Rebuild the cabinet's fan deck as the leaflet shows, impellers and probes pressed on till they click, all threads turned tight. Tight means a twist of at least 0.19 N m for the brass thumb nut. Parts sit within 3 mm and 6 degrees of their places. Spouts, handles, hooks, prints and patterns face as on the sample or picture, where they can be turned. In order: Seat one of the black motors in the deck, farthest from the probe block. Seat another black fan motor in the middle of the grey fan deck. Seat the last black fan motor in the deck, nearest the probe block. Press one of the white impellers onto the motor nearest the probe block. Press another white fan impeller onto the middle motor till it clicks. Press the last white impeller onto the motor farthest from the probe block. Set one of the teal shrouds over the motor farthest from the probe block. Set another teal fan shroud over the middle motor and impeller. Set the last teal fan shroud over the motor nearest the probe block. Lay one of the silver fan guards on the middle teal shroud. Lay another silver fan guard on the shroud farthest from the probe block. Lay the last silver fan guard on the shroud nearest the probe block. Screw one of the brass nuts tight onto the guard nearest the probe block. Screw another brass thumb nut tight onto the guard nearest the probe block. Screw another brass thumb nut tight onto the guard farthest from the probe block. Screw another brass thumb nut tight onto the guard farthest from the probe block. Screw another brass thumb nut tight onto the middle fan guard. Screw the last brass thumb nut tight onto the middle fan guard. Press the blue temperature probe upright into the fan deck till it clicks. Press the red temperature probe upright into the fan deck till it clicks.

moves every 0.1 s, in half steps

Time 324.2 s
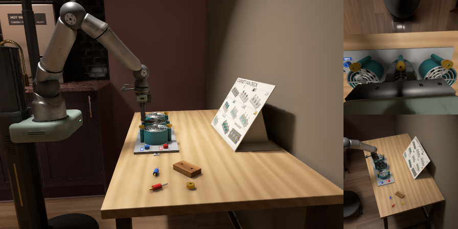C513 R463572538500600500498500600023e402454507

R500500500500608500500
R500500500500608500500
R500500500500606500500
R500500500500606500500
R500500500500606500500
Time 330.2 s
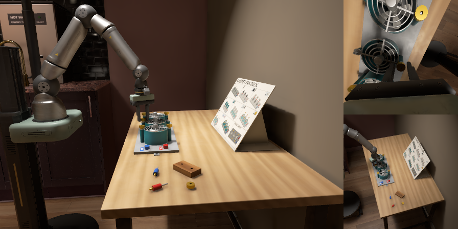C513 R463573538501600500411500454031e401448548

hold
hold
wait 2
R500500500500534500500
R500500500500566500500
R500500500500576500500
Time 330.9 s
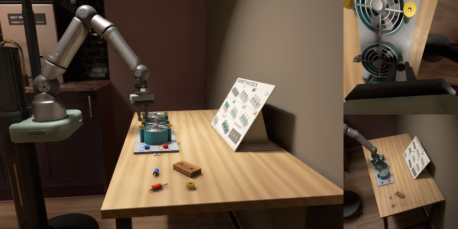C513 R463573538500600500402500478023e401448550

R500500500500578500500
R502500501500578500500
R502500501500576500500
R500500500500480500500
hold
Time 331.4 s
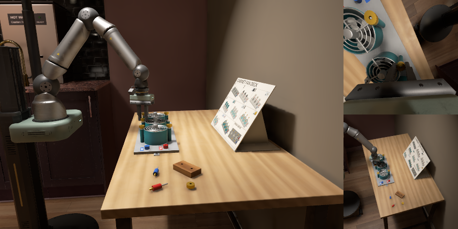C513 R463573538500600500402500522023e402449554

hold
hold
hold
R501500498500520500500
R501500498500536500500
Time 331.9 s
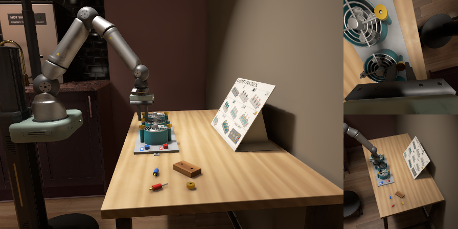C513 R463573538500600500402500519023e402449554

R500500500500526500500
R500500500500510500500
hold
hold
R500500500500530500500
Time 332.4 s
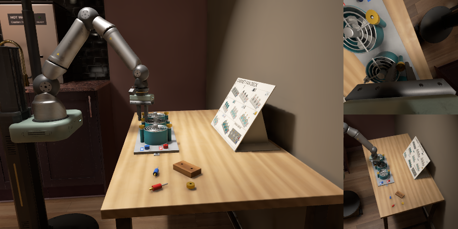C513 R463573538500600500405500530023e402449555

R500500500500558500500
R500500500498568499500
R500500500498566499500
R500500500500542500500
R500500500500518500500
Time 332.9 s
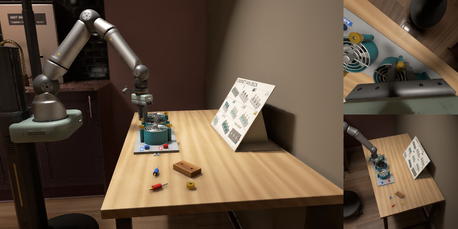C513 R462573538500600500431500572023e402451560

R500500500500506500500
hold
R500500500500502500510
hold
hold
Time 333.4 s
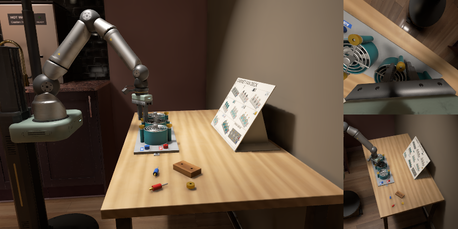C513 R462573538500600500432500574033e402451560

hold
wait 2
R500478500
R503452495500498500500
R509438475499488497500
R520438449498476496500
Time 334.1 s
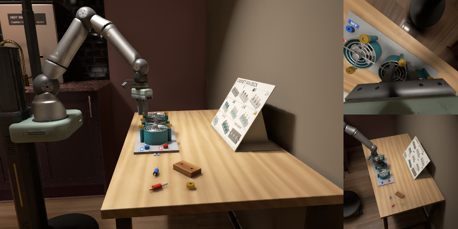C513 R463564536501600500430501571033e397447558

R531464425497466493500
R535496411495458492500
R537514403494454491500
R537518403494454491500
R537518403494454491500
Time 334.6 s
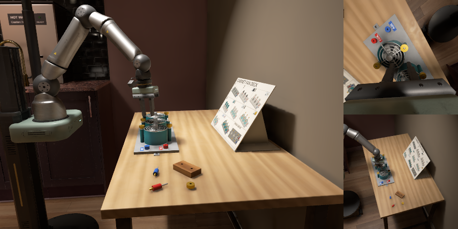C513 R473562512509600497408509539033e403449546

R537518403491456492500
R537518403491456492500
R539518404491454492503
R537518403488454493500
R539518404488456493500
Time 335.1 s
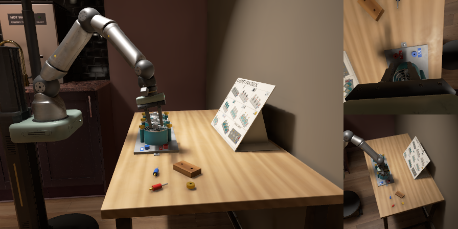C513 R483567485518598494402517495036e412456528

R539518404488456493500
R537520403487456494500
R536518405485456493500
R538518406485456493500
R537518403484456495500
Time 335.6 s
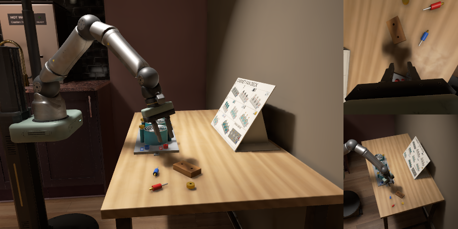C513 R494572458526596491414519453036e417467508

R537518403484456495500
R537518403483456494500
R537518403483458494500
R538518406482458495500
R538518406480458494500
